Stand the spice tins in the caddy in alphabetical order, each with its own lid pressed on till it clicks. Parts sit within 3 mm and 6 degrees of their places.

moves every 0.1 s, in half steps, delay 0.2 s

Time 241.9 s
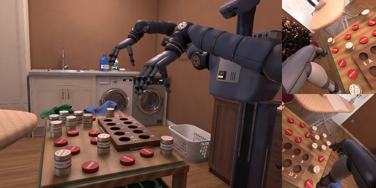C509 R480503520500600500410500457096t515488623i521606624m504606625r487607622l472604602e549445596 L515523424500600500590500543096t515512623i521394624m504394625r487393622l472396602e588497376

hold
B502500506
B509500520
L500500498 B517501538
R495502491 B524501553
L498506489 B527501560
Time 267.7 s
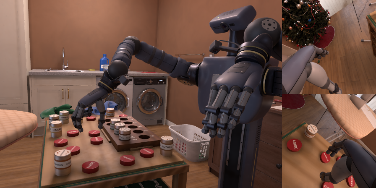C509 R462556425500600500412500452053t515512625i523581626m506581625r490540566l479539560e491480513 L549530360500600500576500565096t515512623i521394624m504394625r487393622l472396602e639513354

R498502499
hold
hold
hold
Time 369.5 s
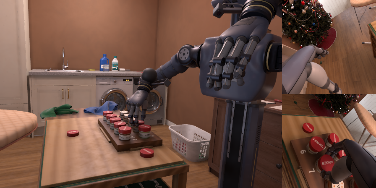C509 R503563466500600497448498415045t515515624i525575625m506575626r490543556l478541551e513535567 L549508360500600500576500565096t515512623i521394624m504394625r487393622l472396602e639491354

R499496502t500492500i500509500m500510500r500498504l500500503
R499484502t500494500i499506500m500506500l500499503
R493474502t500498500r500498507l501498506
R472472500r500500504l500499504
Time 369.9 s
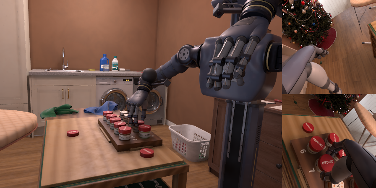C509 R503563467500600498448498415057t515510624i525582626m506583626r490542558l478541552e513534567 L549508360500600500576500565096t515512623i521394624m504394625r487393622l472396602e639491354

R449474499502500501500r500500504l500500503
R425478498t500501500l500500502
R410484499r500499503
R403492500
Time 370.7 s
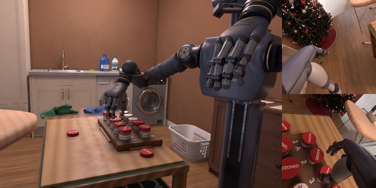C509 R475555466500600498448499415059t515510624i524583625m506584626r490540566l478540559e505528562 L549508360500600500576500565096t515512623i521394624m504394625r487393622l472396602e639491354

R404530499l501499501
R401536500
R403540500
R410542499502500501500
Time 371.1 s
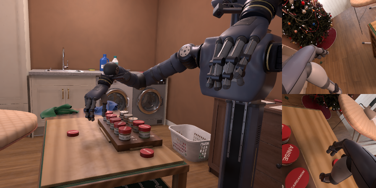C509 R457559466500600499448500415059t515510624i524583625m506584626r490540566l478539559e503530557 L549508360500600500576500565096t515512623i521394624m504394625r487393622l472396602e639491354

R421542499
R445538498
R468530500
R487518501
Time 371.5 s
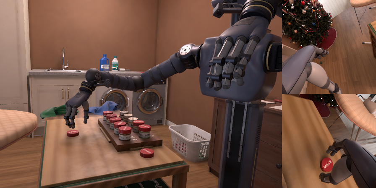C509 R437568466501600500448501414059t515510624i524583625m506584626r490540566l479539560e499532546 L549508360500600500576500565096t515512623i521394624m504394625r487393622l472396602e639491354

hold
hold
hold
R500510500t500505500i500495500m500495500
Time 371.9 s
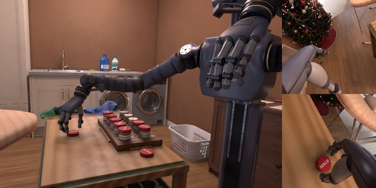C509 R433572466500600500448500414059t515510624i524583625m506584626r490540566l479539560e499533543 L549508360500600500576500565096t515512623i521394624m504394625r487393622l472396602e639491354

R500520500
R502524501t500505500i500495500m500495500
R500518500t500504500i500495500m500494500
R500510500t500504500i500495500m500494500
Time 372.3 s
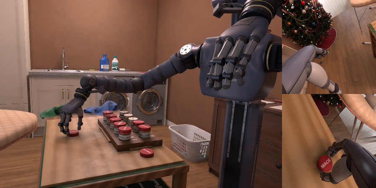C509 R433576466500600500448500415049t515514624i524579625m506579626r490540566l479539560e500534543 L549508360500600500576500565096t515512623i521394624m504394625r487393622l472396602e639491354

Rt500499500i500495500m500494500
Rt500508499m500496498l500500499
R502500501t502527494i499489498m500490496r500500497l500500498
R508488501t504543486i498482495m499483493l501500497
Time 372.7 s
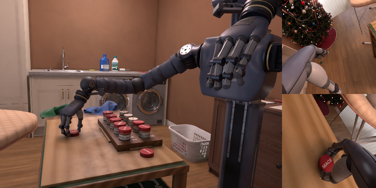C509 R433577466500600500448500414046t515514624i524575626m506574626r490540566l479539560e500534543 L549508360500600500576500565096t515512623i521394624m504394625r487393622l472396602e639491354

R516472504t505545484i498479494m499480493r500500497
R531460508t505545483i497476493m499478492r500500497l501501497
R547454512r500500497
R564450517r500500497l500500498
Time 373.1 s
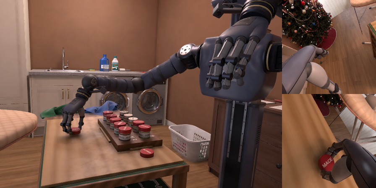C509 R436572467500600500448500415041t515518624i524575625m505574625r490540562l479539556e500533547 L549508360500600500576500565096t515512623i521394624m504394625r487393622l472396602e639491354

R576450519t504544483m501478492r500500497l500500498
R586454521498500499500
R591456521r500501497l500501498
R591462521499500497500
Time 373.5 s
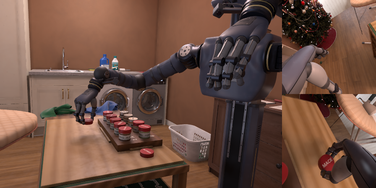C509 R449563470499600500448500415041t515518624i523575625m505574625r491540559l479539554e503530556 L549508360500600500576500565096t515512623i521394624m504394625r487393622l472396602e639491354

R590470523
R590482523499500497500r499501499l500501499
R588492522
R588502522499500497500
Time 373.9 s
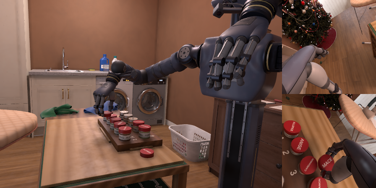C509 R469555475500600499448499415041t515518624i523575625m506574625r491541557l479540552e507523569 L549508360500600500576500565096t515512623i521394624m504394625r487393622l472396602e639491354

R586508521r500502499l500501499e525464544
R577512518e523472535
R565514515e520484525
R547514512
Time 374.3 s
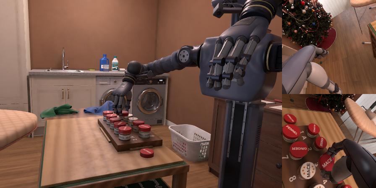C509 R489557480500600498448499415041t515518624i523575625m506574625r490543556l478542551e513513581 L549508360500600500576500565096t515512623i521394624m504394625r487393622l472396602e639491354

R531512508498500499500
R516508504
hold
hold
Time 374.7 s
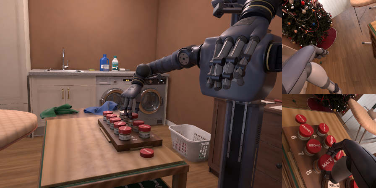C509 R497559481501600497448498415041t515518624i523575625m506574625r490543556l478542551e517513584 L549508360500600500576500565096t515512623i521394624m504394625r487393622l472396602e639491354

hold
hold
R499502502501500496500
R499504502500500494500
R498514499
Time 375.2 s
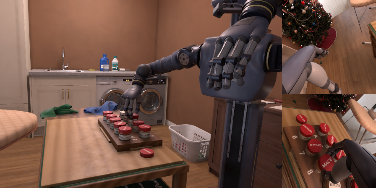C509 R497559481501600497448498415041t515518624i523575625m506574625r490543556l478542551e517513584 L549508360500600500576500565096t515512623i521394624m504394625r487393622l472396602e639491354

R500522500
R500518500
hold
hold
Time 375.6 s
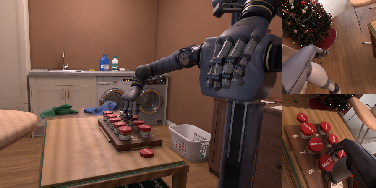C509 R497562482504600497448500415041t515518624i523575625m506574625r490543556l478542551e517514584 L549508360500600500576500565096t515512623i521394624m504394625r487393622l472396602e639491354

hold
Rt501524495i499488498m500489497
R500502500t501500500i500499500m500499500
Rt500499500i500501500m500501500
Rt500498500i500503500m500503500
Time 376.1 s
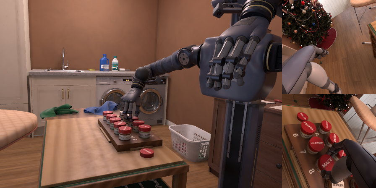C509 R497563482504600497448500415042t515517624i524575626m506574625r490543556l478542551e517515584 L549508360500600500576500565096t515512623i521394624m504394625r487393622l472396602e639491354

R501500503t500498500i500504500m500504500
R501498503t500493500i500508500m500508500r500499502l500499501
R503488499m500507500r500497503l501497503
R502480494t500496500i500503500m500504500r500498506l500499504
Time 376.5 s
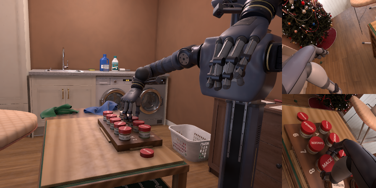C509 R497563482504600497448500415049t515514624i524579626m506578625r490543556l478542551e517514584 L549508360500600500576500565096t515512623i521394624m504394625r487393622l472396602e639491354

R505474481t500499500r500499504l500499503
R510474463t500501500l501499505
R515478441r500500502e474584430
R520482422501500503500r500500502l501500504
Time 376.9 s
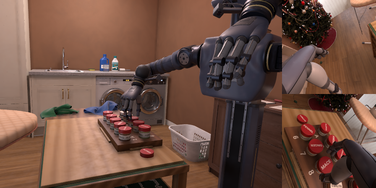C509 R498559479503600497448500415060t515509624i524584626m506584625r490540561l478540555e514516580 L549508360500600500576500565096t515512623i521394624m504394625r487393622l472396602e639491354

R525486404t500501500r500500502l500500502
R527488394501500503500r500500502
R529494389501500503500r500500502
R531500390501500503500r500500502
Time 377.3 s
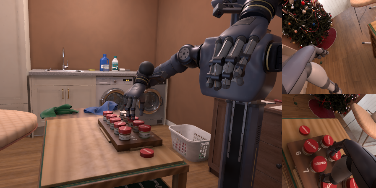C509 R502555462503600498448500415059t515510624i524583626m506584625r490540564l479539559e507538555 L549508360500600500576500565096t515512623i521394624m504394625r487393622l472396602e639491354

R529508393501500503500
R526518401501500503500
R523532414
R520542433
